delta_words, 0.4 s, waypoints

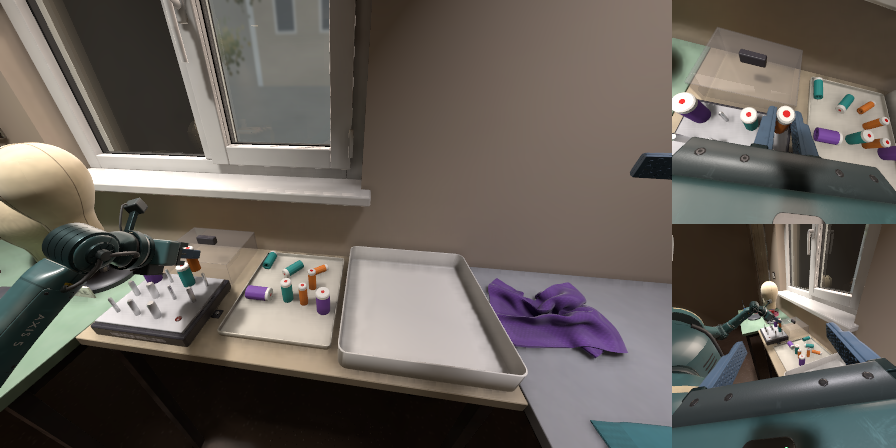R 251 63 143, -87 7 49, 48 -17 86, 110. L -353 329 431, 11 64 76, 99 0 -14, 21. Base. Camera 493, 0 50 87, 100 0 0

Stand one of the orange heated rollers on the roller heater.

L right 1 down 26 away 14 tipaway 0 close 21 B500500500
